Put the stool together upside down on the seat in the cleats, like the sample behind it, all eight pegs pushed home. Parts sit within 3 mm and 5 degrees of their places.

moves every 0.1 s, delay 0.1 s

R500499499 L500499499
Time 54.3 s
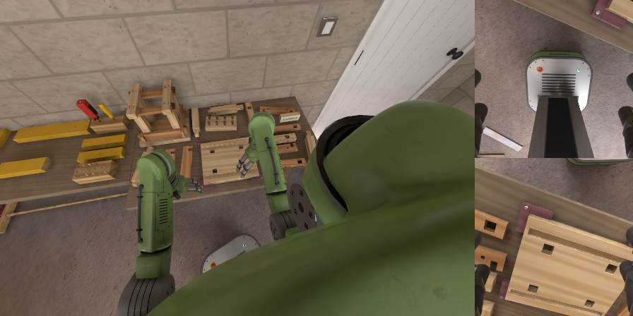C560 R519668338500600500414500449126t518426647i518574647m482574647r482426647e537628267 L446668302500600500586500551126t518574647i518426647m482426647r482574647e451626228 E469559

R500502499 L500503499
R500509499e500510500 L500510499e500510500
R500517499e500518500 L500517499e500518499
R500522499e500522499 L500521499e500522499
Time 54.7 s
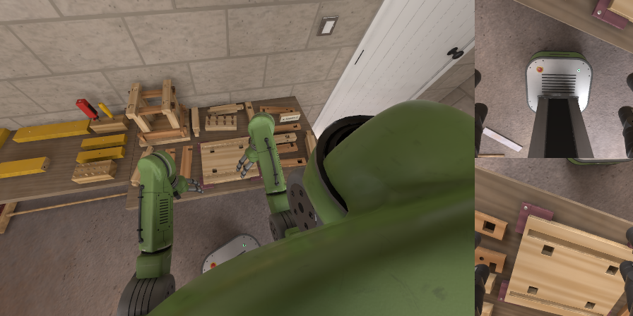C560 R519669339500600500414500449126t518426647i518574647m482574647r482426647e537629267 L446669302500600500586500551126t518574647i518426647m482426647r482574647e451627228 E469559

R500519499e500520500 L500518499e500520500
R501512498e500514500 L501512498e500514500
L501504499
R500500499
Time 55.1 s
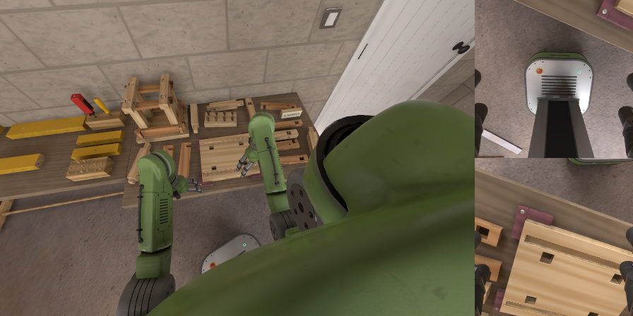C560 R520668338500600500414500449126t518426647i518574647m482574647r482426647e537629267 L446668302500600500586500551126t518574647i518426647m482426647r482574647e451626228 E469559

hold
R500500499
hold
L493500502501500503500t500495500i500505500m500505500r500495500
L479499508503501509500t500489500i500511500m500511500r500489500
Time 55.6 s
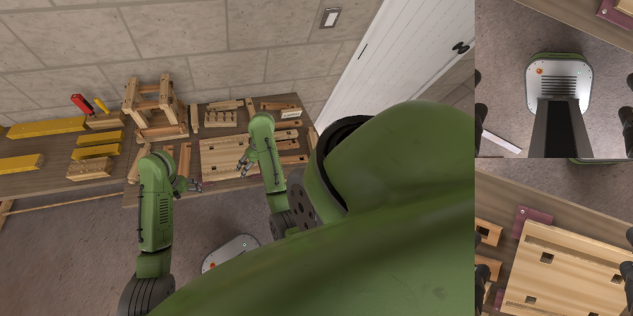C560 R519669338500600500414500449126t518426647i518574647m482574647r482426647e537629267 L446669302499600500586500551126t518574647i518426647m482426647r482574647e451627228 E469559

L466497515505502515500t500488500i500512500m500512500r500488500
L458494520507502519500t500490500i500511500m500511500r500489500
L453490522508503522500t500494500i500511500m500511500r500489500
L450484525509504524500t500495500i500511500m500511500r500489500
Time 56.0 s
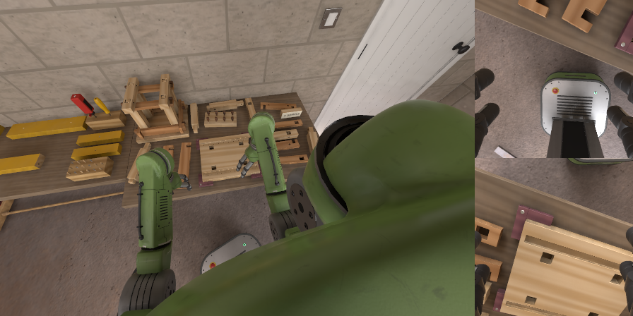C560 R519669338500600500414500449126t518426647i518574647m482574647r482426647e537629267 L430667310478597508585516550103t518560647i518441647m482441647r482559647e451628232 E469559

L450479527509504526500t500495500i500511500m500511500r500489500
L451474528509504527500t500494500i500511500m500511500r500489500
L453468529509506527500t500493500i500504500m500504500r500496500
L456463530509507527500t500492500i500504500m500504500r500496500
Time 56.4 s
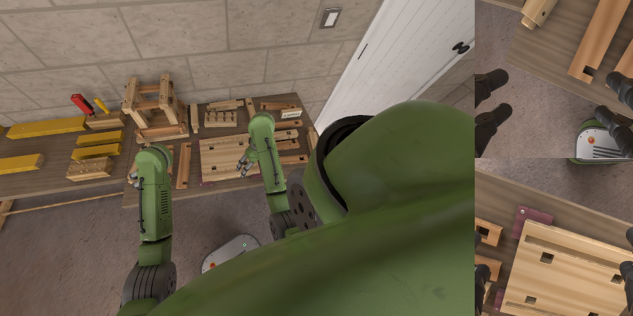C560 R519669338500600500414500449126t518426647i518574647m482574647r482426647e537629267 L409658322446582520578540548083t518553647i518454647m482454647r482546647e450629236 E469559

L460458531510508528500t500491500i500503500m500503500r500497500
L465455531510509528500t500497500i500512499m500512499r500488499
L471452532509510528500t500502500i500501500m500501500r500499500
L477449533508510528500t500498500
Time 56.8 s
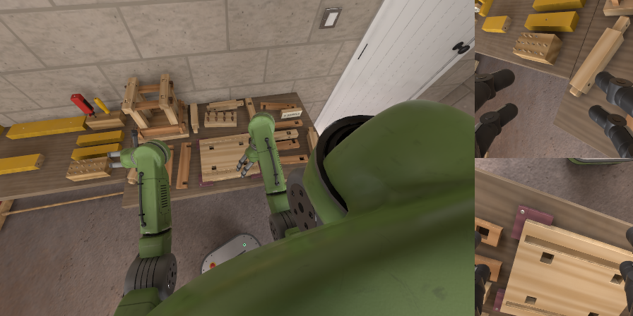C560 R520669338500600500414500449126t518426647i518574647m482574647r482426647e537629267 L392640335423553536564562546068t518545647i518461646m482461646r482539646e449630240 E469559

L484446534508512528500
L491445535507514528500i500498500m500498500r500502500
L499446536506515529500
L507447537505517529500
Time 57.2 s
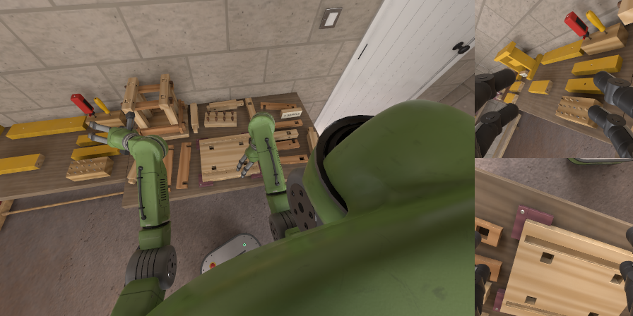C560 R520669338500600500414500449126t518426647i518574647m482574647r482426647e537629267 L386616351417516554543579543070t518543647i518457647m482457647r482543647e448630245 E469559

L515450537504518529500
L523454538502520529500
L531459538500521530500
L537467537498523530500
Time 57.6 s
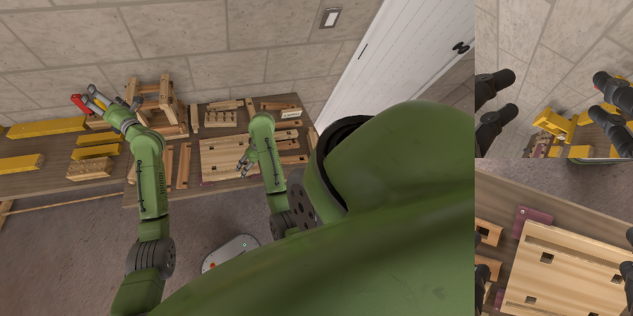C560 R520669338500600500414500449126t518426647i518574647m482574647r482426647e537629267 L393596368434483573519591538070t518543647i518457647m482457647r482543647e446629250 E469559

L543477535496524528500
L546487533493524527500
L547497530491524527500
L548507525489524526500
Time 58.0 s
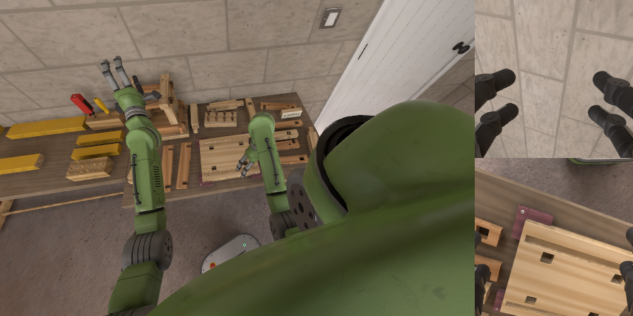C560 R520669338500600500414500449126t518426647i518574647m482574647r482426647e537629266 L412587383471470591492595529070t518543647i518457647m482457647r482543647e445621253 E469559

L547517520487524525500
L544528515484523524500
Re500501501 L539537510481522524500e493466511
Re500502501 L533544505479521523500e493479512
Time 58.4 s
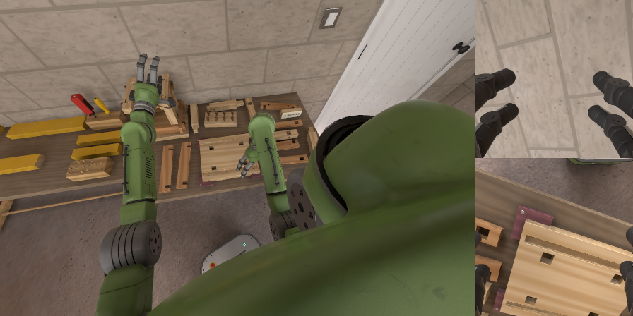C560 R520669338500600500414500449126t518426647i518574647m482574647r482426647e537629267 L432597392510486598465592517070t518543647i518457647m482457647r482543647e443605256 E469559

L526550498477520522500e493490512
L518554491476519521500e493497512
L509555485475517521500e493500512
Re500497500 L501555479474515521500e493502512
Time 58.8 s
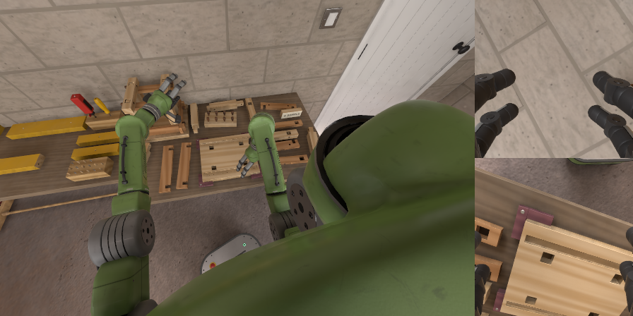C560 R520668338500600500414500449126t518426647i518574647m482574647r482426647e537629267 L442619391535524591440580502070t518543647i518457647m482457647r482543647e440603260 E469559

L493553473473513520500e493498512
L485551468472512520500e493495512
Re500500501 L479546463472511520500e493497513
L473541460472510519500e493495512
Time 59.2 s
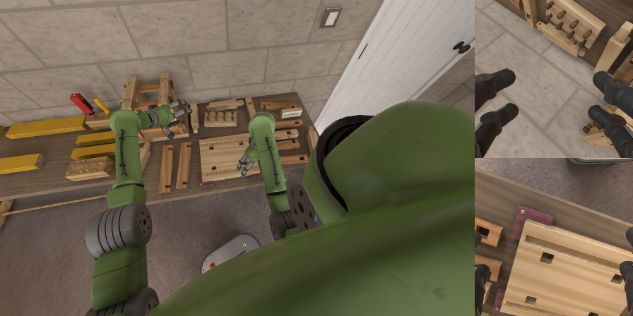C560 R520668338500600500414500449126t518426647i518574647m482574647r482426647e537628266 L438642379536566566419557488070t518543647i518457647m482457647r482543647e437602264 E469559

Re500498501 L469533458473508519500e494495512
L465526456473507518500e494493511
L464519456475506517500e494491510
Re500499501 L464512458476505516500e495495510
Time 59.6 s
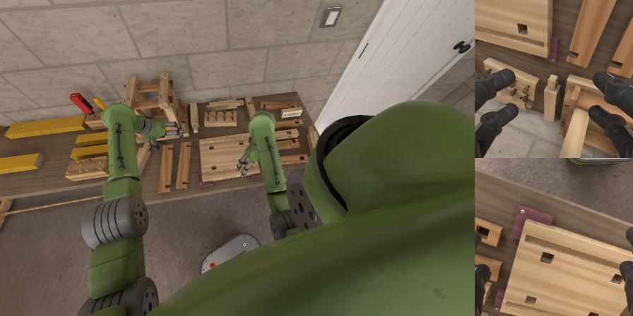C560 R520667338500600500414500449126t518426647i518574647m482574647r482426647e537627266 L424656360521593532406528481070t518543647i518457647m482457647r482543647e435600267 E469559

L467507462479504515500e496495509
L470502466482504513500e496494508
L478499475486503509500e497495506
L490499487e498499505
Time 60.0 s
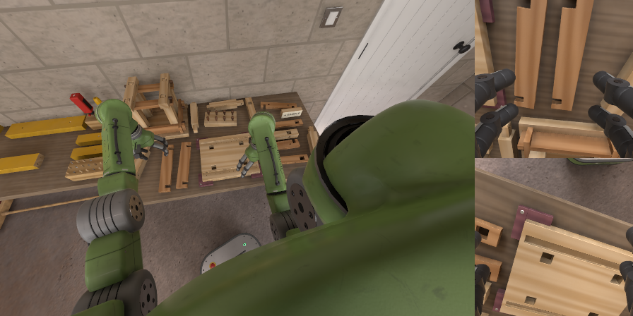C560 R520668338500600500414500449126t518426647i518574647m482574647r482426647e537627266 L409659344502600504402503482070t518543647i518457647m482457647r482543647e433599269 E469559

Le499500503
L501499499
hold
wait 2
L501500498
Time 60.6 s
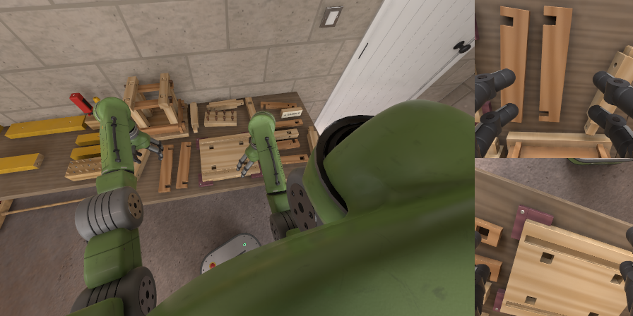C560 R520667338500600500414500449126t518426647i518574647m482574647r482426647e537627266 L408659343500600500402500482070t518543647i518457647m482457647r482543647e433598270 E469559

hold
L501499498
hold
hold
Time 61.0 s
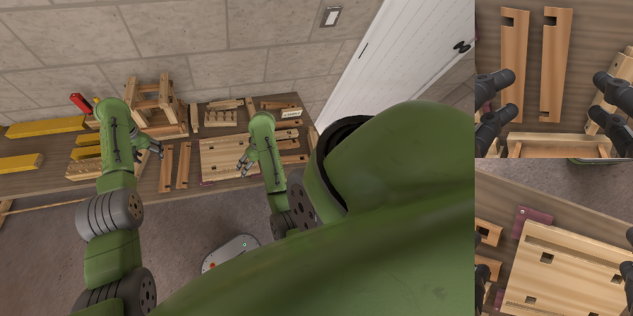C560 R520667338500600500414500449126t518426647i518574647m482574647r482426647e537627266 L408659342500600500402500482070t518543647i518457647m482457647r482543647e433598269 E469559

L501512499t500499500i500501500m500501500r500499500
L500527499t500496499i500506499m500506499r500494499
L500541499t500499500i500501500m500501500r500499500
L500548499500500501500
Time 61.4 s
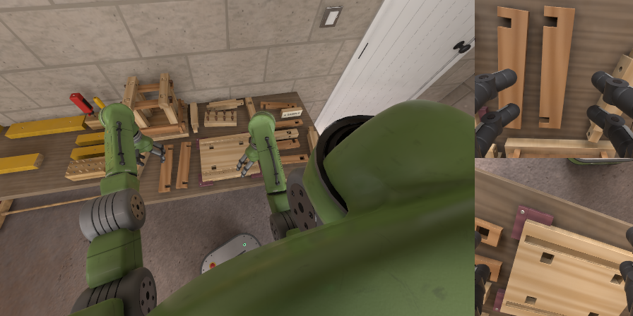C560 R520667338500600500414500449126t518426647i518574647m482574647r482426647e537627266 L408669342500600500402500482064t518540646i518460646m482460646r482540646e433603270 E469559

L500551499t500501500
L500548499
L500541499
L501532499
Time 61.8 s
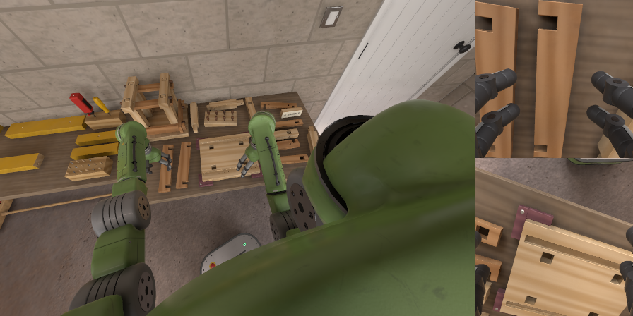C560 R520667338500600500414500449126t518426647i518574647m482574647r482426647e537627266 L408689342500600499402500482067t518541647i518458647m482458647r482542647e433610271 E469559

L501518499
hold
hold
L500499498
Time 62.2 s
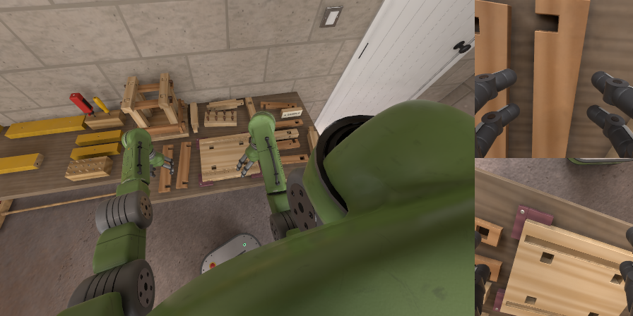C560 R520667338500600500414500449126t518426647i518574647m482574647r482426647e537627266 L408694342500600499402500482067t518541647i518458647m482458647r482542647e433611272 E469559

L500501499t500503500i500498500m500498500r500502500
L498509500500502500500
L497518501500504500500i500498500m500498500r500502500
L497523500500504500500
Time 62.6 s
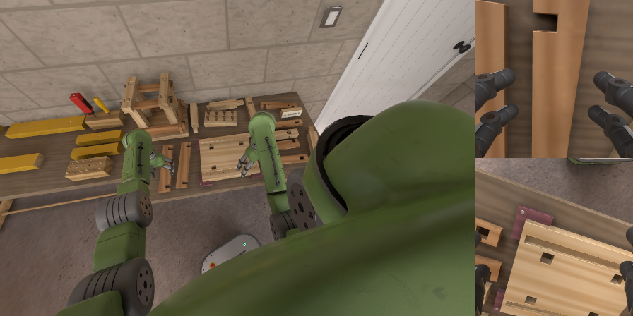C560 R520667338500600500414500449126t518426647i518574647m482574647r482426647e537627266 L407698343500600499401500485071t518544646i518457647m482457647r482543647e432612274 E469559

L499523500t500497500i500503500m500503500r500497500
L500519500501501500500t500496500i500505500m500505500r500495500
L500514499t500488499i500517498m500517498r500483498
L500507498t500496500i500503500m500503500r500497500
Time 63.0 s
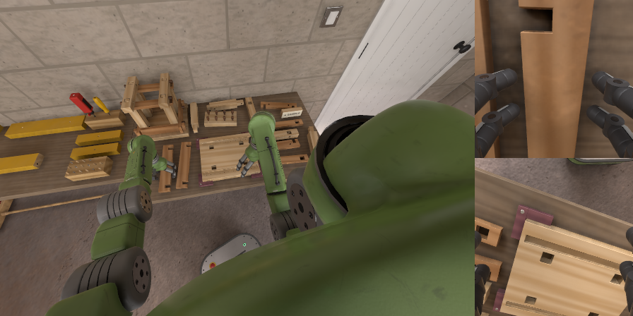C560 R520667338500600500414500449126t518426647i518574647m482574647r482426647e537627266 L407706343500600500401500487060t518539646i518463647m482463647r482537647e431613276 E469559

Lt500495500i500505500m500505500r500495500
Lt500495500i500508499m500508499r500491499
Lt500482496i500526493m500526493r500474493
Lt500472491i500539485m500540485r500460485
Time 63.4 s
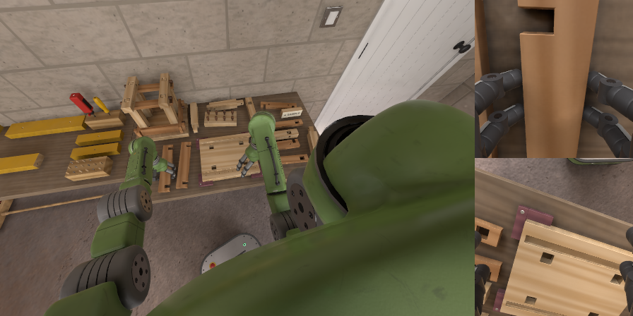C560 R520667338500600500414500449126t518426647i518574647m482574647r482426647e537627266 L407707343500600500401500487050t518534646i518467646m482467646r482533646e431613276 E469559

R500499500t500503500i500498500m500498500r500502500 L500497499t500470489i500542482m500543482r500457482
R496499503498500503500t500508500i500492500m500492500r500508500 L500486499t500471490
R491498507496500507500t500512500i500488500m500488500r500512500 L501474499m500542483
R487498511495500510500t500510500i500489500m500489500r500511500e496488520 L508464497501499498500i500541483r500459483e502498496
R483498514494500512500t500508500i500489500m500489500r500511500 L517460493501497496500
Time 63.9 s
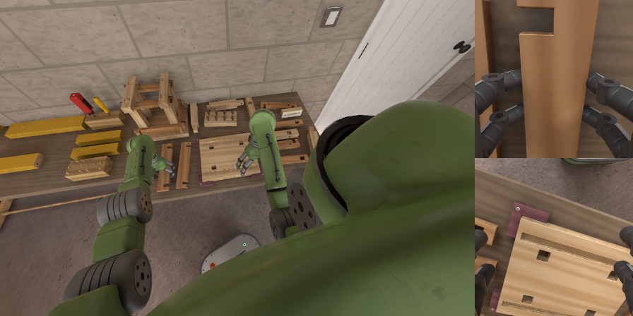C560 R517667340494600496414493449111t518436647i518563647m482563647r482436647e536624271 L407700343500600500401500487049t518533646i518468646m482467646r482533646e432613273 E469559

R477497517491500515500t500506500i500489500m500489500r500511500 L532464488503494492500
R471496518489500519500t500505500i500489500m500489500r500511500 L546472483504491489500
R465494518488500522500t500505500i500489500m500489500r500511500 L553474482504490487500
R460493516487501524500t500507500i500489500m500489500r500511500 L554475482504489486500
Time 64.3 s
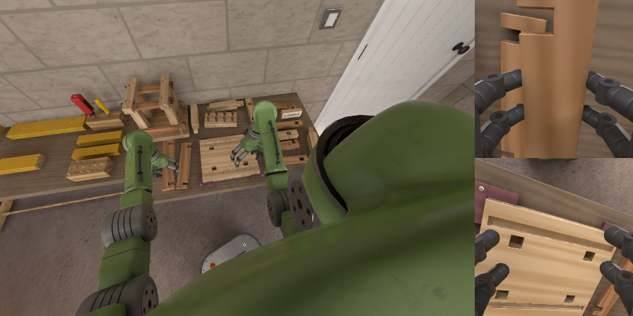C560 R506668347471594482419466452090t518445647i518551647m482551647r482449647e534620285 L422688338511599506403512478049t518533646i518468646m482467646r482533646e439616260 E469559

R456492512486501525500t500508500i500489500m500489500r500511500 L554476482504489485500
R454492507486500525500t500509500i500489500m500489500r500511500 L554476482504490485500
R457492502488500522500t500509500i500488500m500488500r500512500 L553477482504490486500
R462493499490501519500t500509500i500488500m500488500r500512500 L550478482504490487500
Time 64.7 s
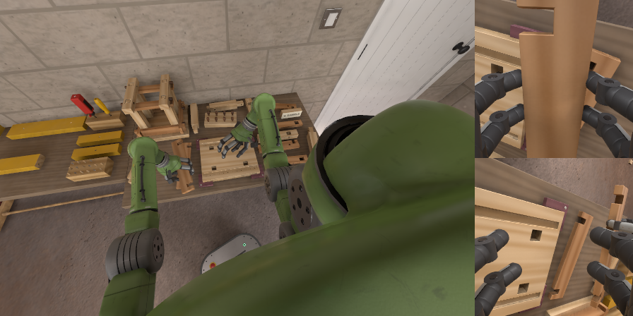C560 R486664352442573464437432463067t518454647i518538647m482538647r482462647e532618298 L445677331529595515412532465049t518533646i518468646m482467646r482533646e446616245 E469559

R468494497492501515500t500509500i500488500m500488500r500512500 L544480484503492488500
R473495495494501512500t500511499i500494499m500494499r500506499 L536483487503494490500
R478496495495501509500t500512499i500495499m500495499r500505499 L528488490502495492500
R483497496496500507500t500505500 L521492492501496494500e504506488
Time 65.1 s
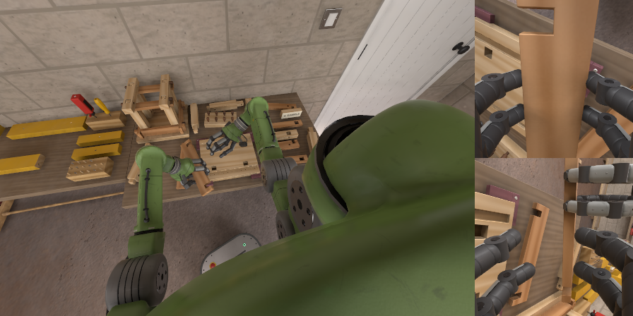C560 R473662351429555457453417472043t518467647i518526647m482526647r482474647e531619302 L462670326540589523422546457049t518533646i518468646m482467646r482533646e449616235 E469559

R491497498498500505500t500506499i500487497m500487497r500513497 L512495496501498496500e502506494
Rt500501500i500499500m500499500r500501500 Le500503498
Rt500503500i500498500m500498500r500502500
R500500498t500511497i500489496m500489496r500511496
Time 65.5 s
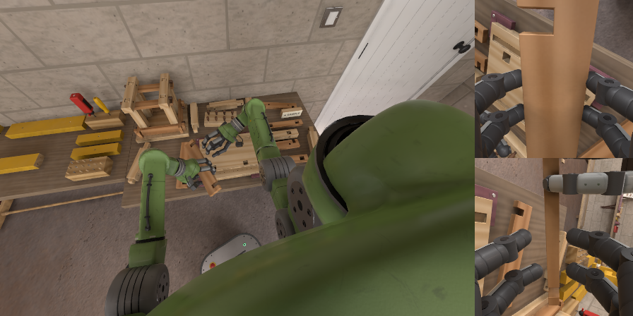C560 R470659350426550455457413474030t518473646i518519645m482519645r482481645e530618303 L467667325543587525425550456049t518533646i518468646m482467646r482533646e450617233 E469559

Rt500501500i500504501m500504501r500496501
Rt500500501
R500499498
R500499497i500504501m500504501 L499499498
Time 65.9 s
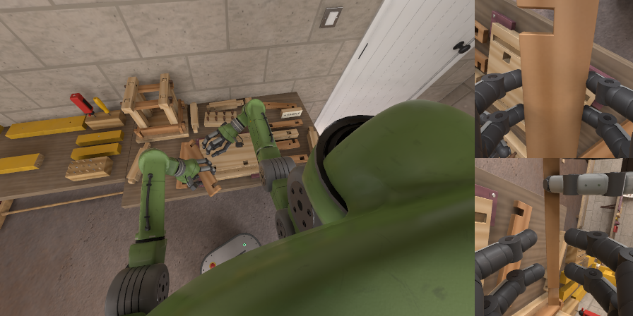C560 R470660350426550456457413474029t518476646i518522646m482522646r482478646e530618303 L467667325543587525425550456049t518533646i518468646m482467646r482533646e450617233 E469559

hold
hold
hold
R492505494500501499500t500502499i500497499m500497499r500503499 L500499499
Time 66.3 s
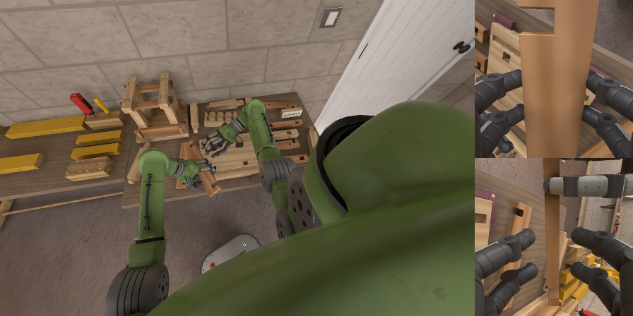C560 R470660350426550456457413474031t518476647i518524647m482524647r482476647e530619302 L466667325543587525425550456049t518533646i518468646m482467646r482533646e450617233 E469559

R484510490t500506499i500491498m500491498r500508498
R481512488t500502500i500498500m500498500r500502500
R483511488t500504499i500494499m500494499r500506499
R485510489500501500500t500500501i500500501m500500501r500500501
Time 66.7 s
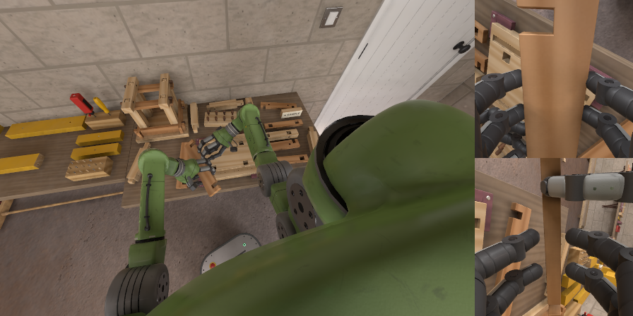C560 R463664346426550456456414475023t518480646i518519646m482519646r482481646e528622299 L467667325543587525425550456049t518533646i518468646m482467646r482533646e450617233 E469559

R487508491t500501501i500499501m500499501
R492504494t500503501i500497501m500497501r500503501
Rt500505500i500496500m500496500
Rt500506500i500495500m500495500r500505500
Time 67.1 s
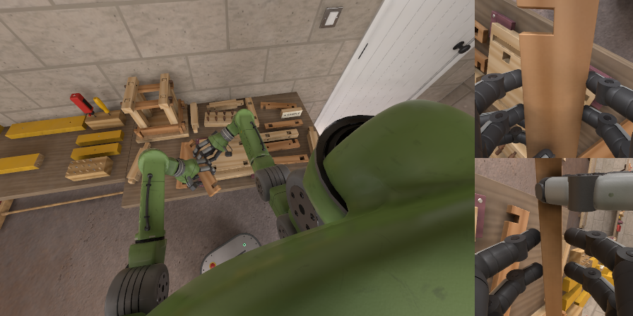C560 R459667344425550457456414475016t518483647i518516647m482516647r482483647e528623298 L467667325543587525425550456049t518533646i518468646m482467646r482533646e450617233 E469559

Rt500505500i500495500m500495500r500505500
Rt500501500i500499500m500499500r500501500
Rt500511495i500485493m500484493r500515493
R500499499t500521489i500471484m500471484r500529484
Rt500526485i500465478m500465478r500535478 Lt500479494i500532489m500532489r500468489
Ri500465478m500464478r500535479 Lt500493499i500511498m500512498r500489498
Rt500527484i500463476m500463476r500536477 Lt500501500i500499500m500500501r500501500
Lt500501500i500499500m500499500r500501500
Rr500536477 Lt500501500i500499500m500499500r500501500
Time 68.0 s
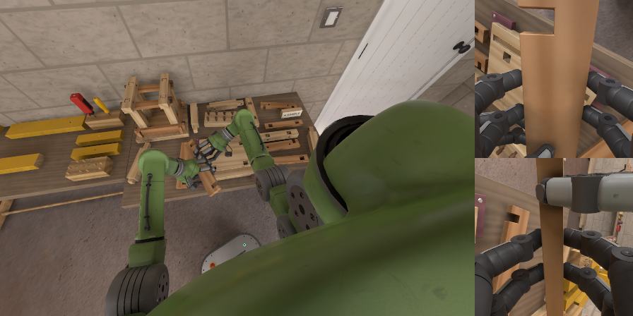C560 R459667344425550457456414475009t518487646i518512646m482512646r482487645e528623298 L467667325543587525425550456053t518535646i518465646m482465647r482535646e450617233 E469559

Lt500502500i500499500m500499500r500502500
Lt500505500i500495500m500496500r500505500
Li500494500m500495500r500505500
Li500496500
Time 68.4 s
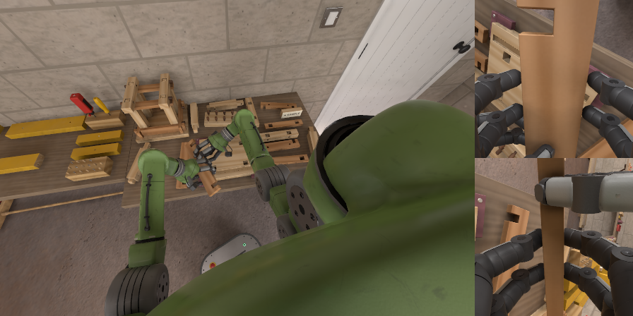C560 R459667344425550457456414475009t518487646i518513646m482513646r482487645e528623298 L466667325543587525425550456061t518539646i518462646m482462647r482538646e450617233 E469559

Lm500498500
L499497498t500503500i500497500m500497500r500503500
Re500499501 L494487495r500503500e499502499
R501499499500499500500 L488476492e498500498
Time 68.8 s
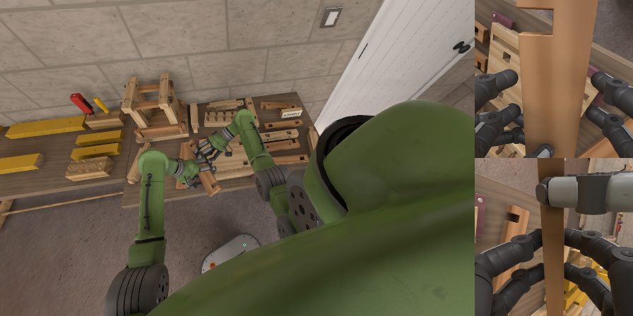C560 R459666344425550457456414475009t518487646i518513646m482513646r482487645e528623298 L466665324543587525425550456067t518542646i518458646m482458647r482541646e450617232 E469559

R503500499503495499500 L480474489
R506501500506491497500 L473479487
R510504500509485495500 L462494484
R513505501512481493500 L453506483
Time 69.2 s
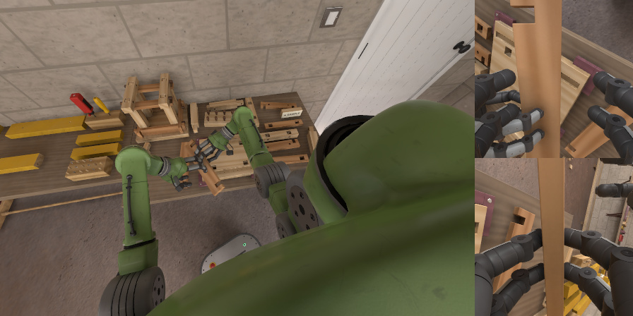C560 R462668344433556452457418463009t518487646i518513646m482513646r482487645e526621301 L454657320543587526425550456069t518543646i518457646m482458647r482542646e448615230 E469559

R514505502514479492500 L456511484
R514505501515478492500 L465510487
R515505501515477492500 L481506492
R516505501515477492500 L494501496
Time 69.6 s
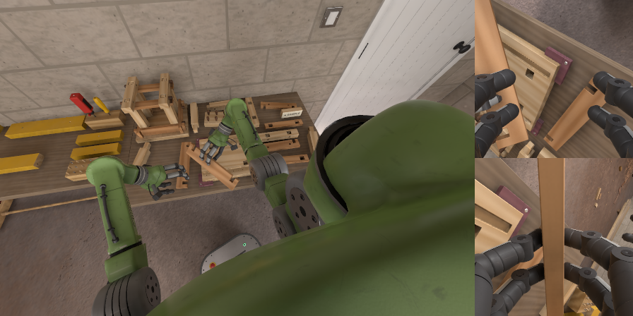C560 R469671345457573448465433435009t518487646i518513646m482513646r482487645e523618305 L440661314543586525426550456069t518543646i518457646m482458647r482542646e446615229 E469559

R515505500515478492500 L500499498
R515506499515478492500e492495496
R515506499514477492500e493493494 Le499508502
R515506499514477492500e495496491
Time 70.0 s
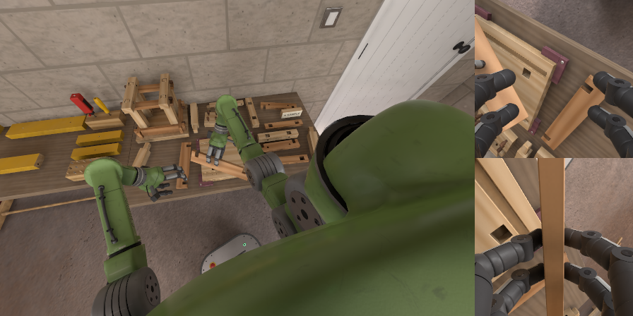C560 R476675346482588455484452414009t518487646i518513646m482513646r482487645e520617303 L439661314543587525425550456069t518543646i518457646m482458647r482542646e446617229 E469559

R515509500515478492500e497504487
R515512500515478493500
R513519498512481493500
R510522499509486495500
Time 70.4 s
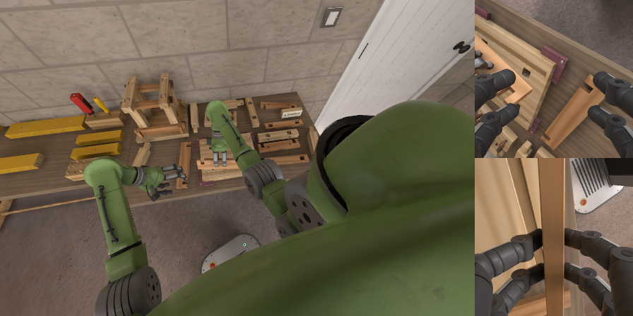C560 R483680346503596471509471405009t518487646i518513646m482513646r482487645e519621297 L440661314543587525425550456069t518543646i518457646m482458647r482542646e446617230 E469559

R506524500506492497500
R503523499503496498500
R501514499
R501504499
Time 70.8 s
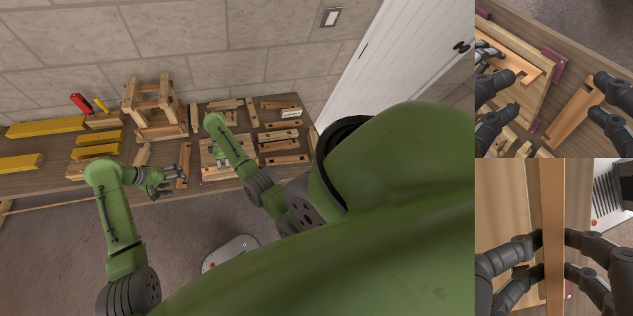C560 R484689346509597477516476404009t518487646i518513646m482513646r482487645e519626295 L439661314543587525425550456069t518543646i518457646m482458647r482542646e446617230 E469559

hold
hold
hold
hold
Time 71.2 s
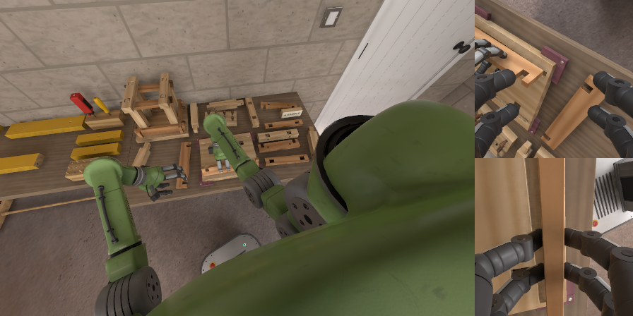C560 R485689346508597477515476404009t518487646i518513646m482513646r482487645e520627295 L439661314543587525425550456069t518543646i518457646m482458647r482542646e446617230 E469559

R500499500
hold
Rt500526485i500462475m500462475r500536478
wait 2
R501499500
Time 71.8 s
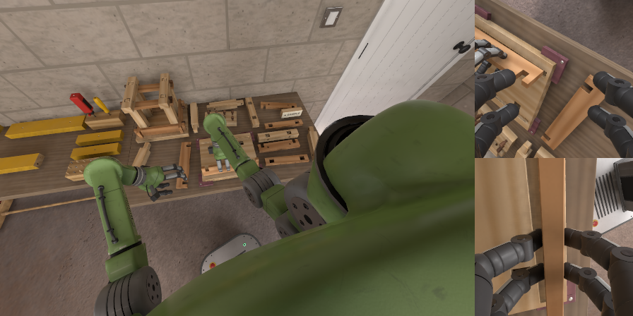C560 R485689347508597477515476404009t518487646i518513646m482512646r482487645e520627295 L439661314543587525425550456069t518543646i518457646m482458647r482542646e446617230 E469559

R502501501500499500500
R502502502
R501503503
R501504503
